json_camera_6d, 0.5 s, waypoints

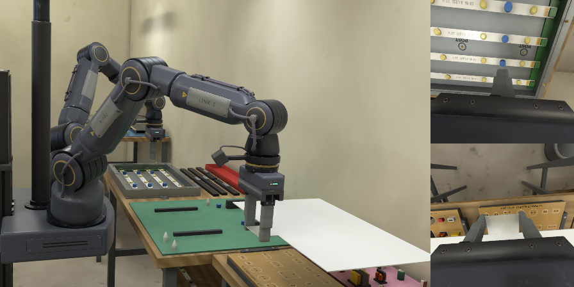R 82 170 993, -6 99 15, -35 -17 92, 59. L -255 52 2051, -5 99 15, -34 -16 93, 0. Base. Camera 465, 6 -99 -15
{"right": {"position": [0.082, 0.170, 0.993], "rotation": [-0.935, -0.003, -0.353, -0.348, -0.165, 0.923], "gripper": 0.059}, "left": {"position": [-0.255, 0.052, 2.051], "rotation": [-0.938, 0.002, -0.345, -0.341, -0.163, 0.926], "gripper": 0.000}, "base": [0.000, 0.000, 0.000]}

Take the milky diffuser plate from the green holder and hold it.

{"right": {"position": [0.082, 0.169, 0.994], "rotation": [-0.935, 0.010, -0.353, -0.350, -0.165, 0.922], "gripper": 0.050}, "left": {"position": [-0.255, 0.052, 2.051], "rotation": [-0.939, 0.003, -0.345, -0.341, -0.162, 0.926], "gripper": 0.000}, "base": [0.000, 0.000, 0.000]}
